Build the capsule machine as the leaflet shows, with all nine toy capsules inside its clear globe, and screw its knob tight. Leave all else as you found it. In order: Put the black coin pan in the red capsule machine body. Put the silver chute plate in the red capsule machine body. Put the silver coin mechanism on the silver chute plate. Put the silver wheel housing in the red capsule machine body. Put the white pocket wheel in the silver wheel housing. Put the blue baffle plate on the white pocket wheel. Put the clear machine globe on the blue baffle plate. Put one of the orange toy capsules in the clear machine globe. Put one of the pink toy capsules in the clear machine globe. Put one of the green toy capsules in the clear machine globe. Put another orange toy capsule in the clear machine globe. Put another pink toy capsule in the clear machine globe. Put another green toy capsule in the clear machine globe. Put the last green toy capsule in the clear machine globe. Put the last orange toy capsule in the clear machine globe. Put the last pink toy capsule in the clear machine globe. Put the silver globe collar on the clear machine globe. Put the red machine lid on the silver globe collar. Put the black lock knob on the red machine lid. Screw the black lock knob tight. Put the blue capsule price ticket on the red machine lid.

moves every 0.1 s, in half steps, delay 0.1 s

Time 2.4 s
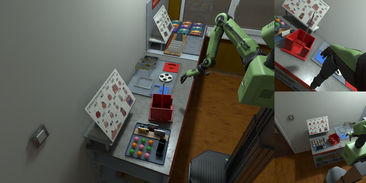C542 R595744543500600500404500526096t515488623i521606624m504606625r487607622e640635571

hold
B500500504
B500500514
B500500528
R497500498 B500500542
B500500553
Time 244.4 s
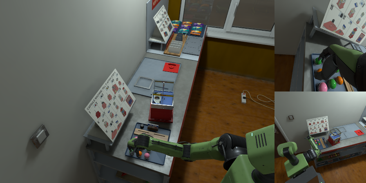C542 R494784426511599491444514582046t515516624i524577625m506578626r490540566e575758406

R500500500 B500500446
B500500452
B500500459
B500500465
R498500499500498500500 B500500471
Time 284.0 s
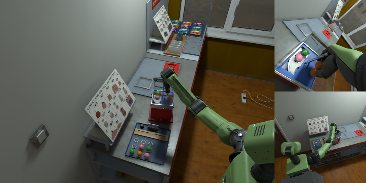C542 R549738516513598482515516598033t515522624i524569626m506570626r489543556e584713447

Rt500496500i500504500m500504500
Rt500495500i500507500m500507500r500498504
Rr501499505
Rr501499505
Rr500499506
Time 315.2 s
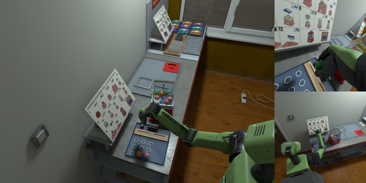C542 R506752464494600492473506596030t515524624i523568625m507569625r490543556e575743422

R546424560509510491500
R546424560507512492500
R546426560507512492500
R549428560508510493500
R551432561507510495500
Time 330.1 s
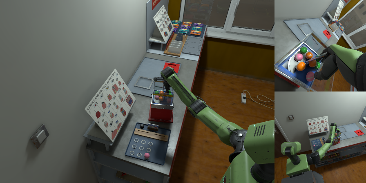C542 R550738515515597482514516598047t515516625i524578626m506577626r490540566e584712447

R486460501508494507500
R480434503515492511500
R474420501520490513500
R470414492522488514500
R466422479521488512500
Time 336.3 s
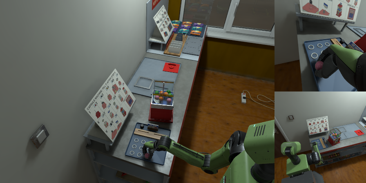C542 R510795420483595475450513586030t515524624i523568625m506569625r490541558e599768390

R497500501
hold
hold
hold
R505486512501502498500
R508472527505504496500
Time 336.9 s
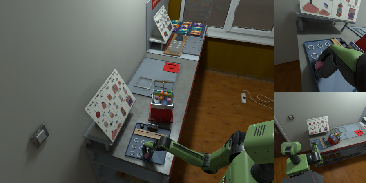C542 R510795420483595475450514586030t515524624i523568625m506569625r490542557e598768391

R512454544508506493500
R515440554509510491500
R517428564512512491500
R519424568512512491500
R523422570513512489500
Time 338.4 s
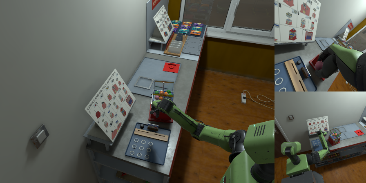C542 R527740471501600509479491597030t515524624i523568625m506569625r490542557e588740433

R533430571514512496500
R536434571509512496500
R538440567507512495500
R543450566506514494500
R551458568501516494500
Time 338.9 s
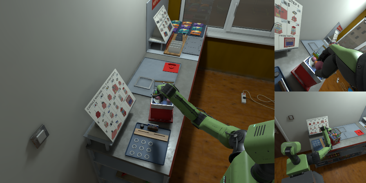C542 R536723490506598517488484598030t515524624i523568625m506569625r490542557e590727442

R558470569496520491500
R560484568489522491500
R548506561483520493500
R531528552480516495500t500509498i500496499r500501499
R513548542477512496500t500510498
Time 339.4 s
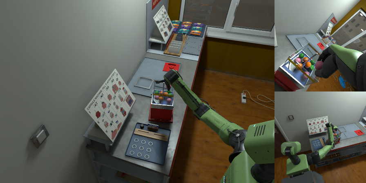C542 R549720507515599506505493600030t515524624i523568625m506569625r490542557e591717447

R503558536476510498500t500511497i500495499m500495498
R497560530479508500500
R494554524483506502500m500494498
R494544515487504502500
R496532511490502501500t500508499i499496500m500496499
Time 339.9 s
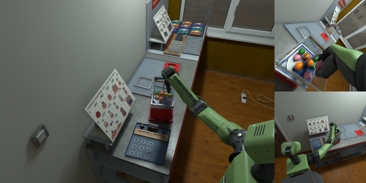C542 R550734514515598485513513598029t515524624i524568625m506569625r490543556e585713447

R499516506t500503500i500499500m500499500
R499504502t500499500i500501500m500501500
Rt500498500i500502500m500502500
Rt500497500i500503500m500503500
Rt500496500i500504500m500504500
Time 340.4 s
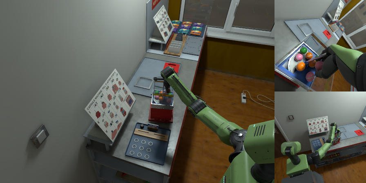C542 R549737515515597482513516598033t515522624i524570626m506571625r490543556e584712447

Rt500495500i500507500m500505500r500498504
Rm500504500r500497506
Rr500498506
Rr500500506
hold
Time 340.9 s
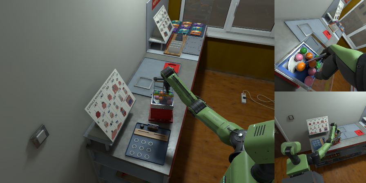C542 R549737515514597482513516598045t514517624i524577626m506577625r490540562e584712447

hold
Rr500500501
hold
hold
hold
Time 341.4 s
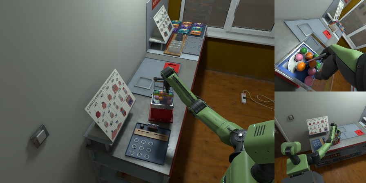C542 R549737515514597482513516598045t514517624i524577626m506577625r490540566e584712447

hold
R500484500501500503500t501504500i500495500m500496500
R498464499500500504500t501507500i500492500m500492500
R501446498501500507500t501505499i499497499m500498499
R502438497501500507500t500502500i500496500m500497500
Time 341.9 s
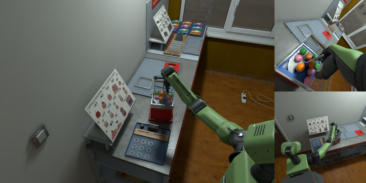C542 R549732515512598482513516598035t515522624i524572626m506571625r490540566e583709447

R503442499501500507500t500503500i500495500m500495500
R501456498502500505500i500495500m500496500
R500476500501500503500t500503500m500497500
Rt500501500i500498500
Rt500505499i500497499m500497499r500500499
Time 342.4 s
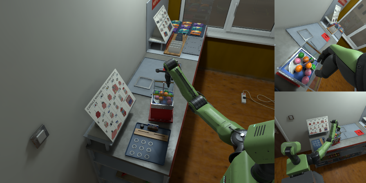C542 R549721515508598483512516598027t515525624i524567625m506567625r490540566e583705448

R500500500500500500500t499500500i500499500m500499500r500500501
Rt500504499i500498499m500498499r500500499
R498490499t500500501i500501500m501500500r500500501e500492500
R498476499t500504500i499499500m500498500r500500499e500476500
R498458499t501508498i499497499m500496499r500500497e500460500
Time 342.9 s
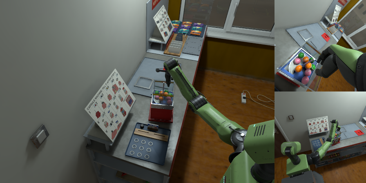C542 R549720515508598483512516598022t515528624i524565625m506565625r490540566e583703448

R501448498t500499500i500502500m500501500r500500501e500452500
R501440498i501503501m500503501r500500502e499448502
R500446500r500500502e500450500
R499452502e500452500
R497460501e500456500
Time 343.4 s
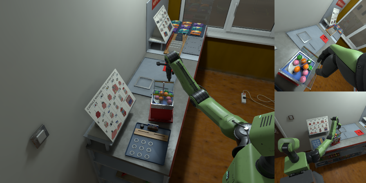C542 R550706515507598483512516598023t515528624i524566625m506566625r490540566e583690449

R498470499e500464500
R498486499e500482500
hold
R500500500
hold
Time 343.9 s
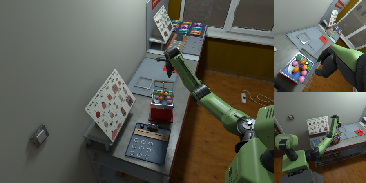C542 R549702515508598483512516598024t515528624i524566626m506566625r490540566e583685448

hold
hold
B500500503
B500500509
B500500517
B500500524
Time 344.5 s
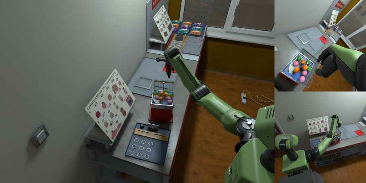C542 R547701514508598483510516598024t515528624i524566626m506566625r490540566e580685448

R497500496 B500500531
R497500496 B500500538
B500500544
B500500550
R498500499 B500500555
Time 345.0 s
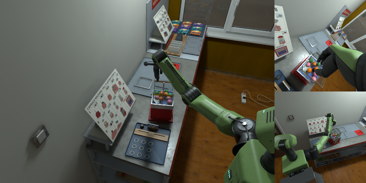C542 R522701504510598484497516599024t515528624i524566626m506566625r490540566e563685441

B500500561
R497498496 B500500565
B500500570
B500500574
B500500578
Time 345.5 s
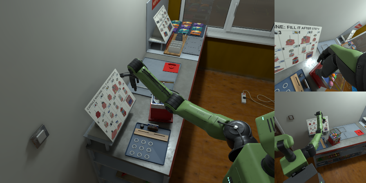C542 R483701477513598487474516595024t515528624i524566626m506566625r490540566e536685425

B500500581
B500500584
B500500586
R499500497 B500500587
B500500588
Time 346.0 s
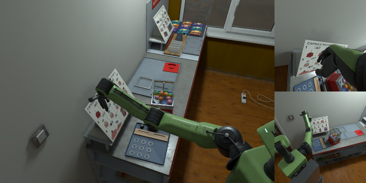C542 R443702431517598491447516583024t515528624i524566626m506566625r490540566e510685397

B500500589
B500500589
B500500587
B500500586
B500500584
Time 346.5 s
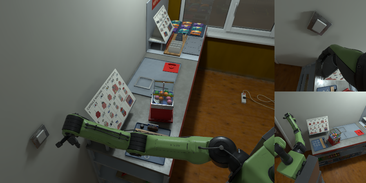C542 R419702371518598497424516563024t515528624i524566626m506566625r490540566e492685360

R500498500 B500500581
B500500578
B500500574
B500500570
B500500566
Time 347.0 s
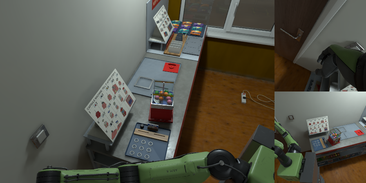C542 R414702314518598503409516538024t515528624i524566626m506566625r490540566e487685325

B500500561
R499498502 B500500555
B500500549
B500500543
B500500537
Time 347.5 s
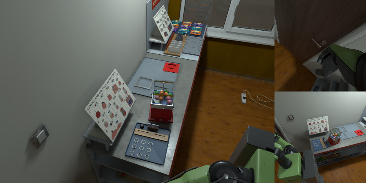C542 R420702273517598506403516519024t515528624i524566626m506566625r490540566e489685300

B500500530
R501498503 B500500524
B500500517
R498500503 B500500510
B499500503
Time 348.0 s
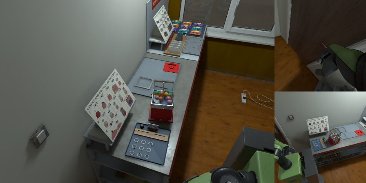C542 R426701255517598508402516510024t515528624i524566626m506566625r490540566e492685291

B496500500
B490500499
B483500499
B476500500
B470500500
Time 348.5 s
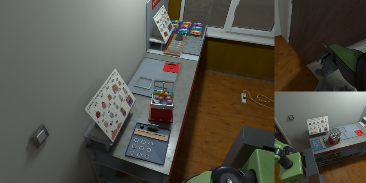C542 R427702260517598508402516510024t515528624i524566626m506566625r490540566e494685297

B465500500
B460500500
R502498501 B454500500
B449500500
B444500500
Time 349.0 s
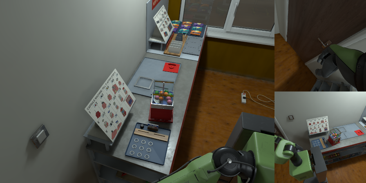C542 R433702279517598508402516510024t515528624i524566626m506566625r490540566e501685318

B440500501
B436500501
B434500501
B431500500
B428500500
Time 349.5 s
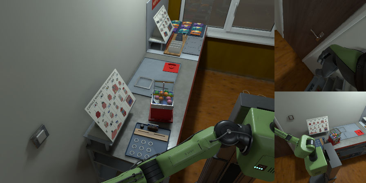C542 R444701310517598508402516510024t515528624i524566626m506566625r490540566e511685349

B425500500
B424500501
B424500501
B424500500
B424500500
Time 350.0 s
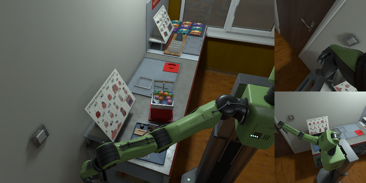C542 R456701348517598508402516509024t515528624i524566626m506566625r490540566e524685387

B424500500
B426500501
B428500501
B430500501
B433500500
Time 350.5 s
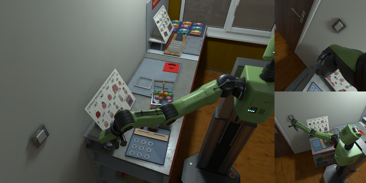C542 R469701384517598508402516509024t515528624i524566626m506566625r490540566e536685423

B436500500
B440500500
B444500500
B449500500
B454500500
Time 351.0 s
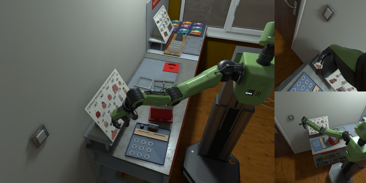C542 R479701415517598508402516509024t515528624i524566626m506566625r490540566e545685453

B459500501
B464500501
B470500500
B476500500
B483500500
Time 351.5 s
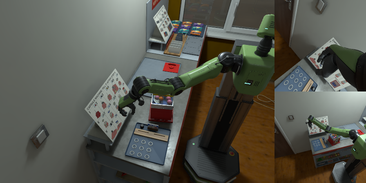C542 R485701433517598508402516509024t515528624i524566626m506566625r490540566e551685469

B489500500
hold
B499500494
B500500483
B500500468
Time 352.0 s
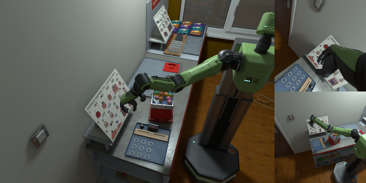C542 R485701438517598508402516510024t515528624i524566626m506566625r490540566e551685474

R499498506 B500500455
R498498508 B500500444
B500500435
R499500502 B500500429
B500500424
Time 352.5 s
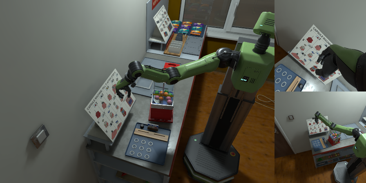C542 R475701475518598505405516528024t515528624i524566626m506566625r490540566e547685501

R501498503500502500500 B500500422
B500500421
B500500424
B500500430
B500500438
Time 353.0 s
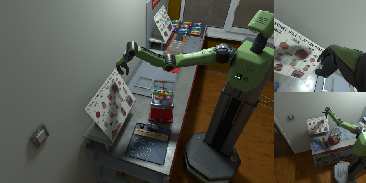C542 R474701532519598499417516554024t515528624i524566626m506566625r490540566e550685536

R500500496 B500500448
R500500496 B500500459
R500500496 B500500472
R500500496 B500500485
R499500493500498500500
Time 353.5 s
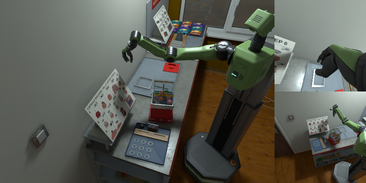C542 R481701563518598496427516566024t515528624i524566626m506566625r490540566e555685552

hold
hold
hold
hold
B498500500
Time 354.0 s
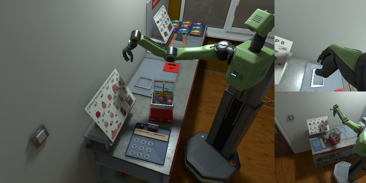C542 R481701563518598496426516566024t515528624i524566626m506566625r490540566e555685552

B490500498
B479500497
B472500496
B478500497
hold
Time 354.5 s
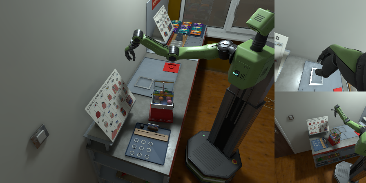C542 R488701569518598496427516566024t515528624i524566626m506566625r490540566e563685559

hold
hold
hold
hold
hold
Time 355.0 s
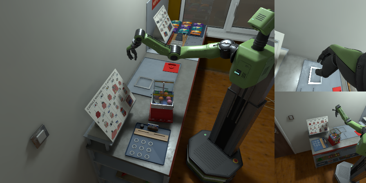C542 R488702569519598496427516566024t515528624i524566626m506566625r490540566e563685558

hold
hold
R499514511503508499500
R508524527503516499500
R516534546504526500500
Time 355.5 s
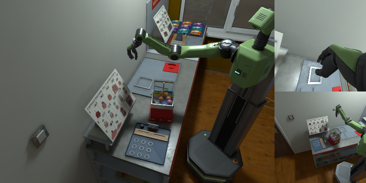C542 R489703571518598496429516569024t515528624i524566626m506566625r490540566e564686560

R517542555506530501500
R518548558507534499500
R520550559507534499500
R522550558509534500500
R524550559509534500500
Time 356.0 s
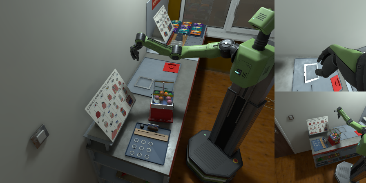C542 R494715586517598497452512587024t515528624i524566626m506566625r490540566e568691567

R524550559508534502500
R525550558508534502500
R528550557510534503500
R530550558510534503500
R531550559510534503500
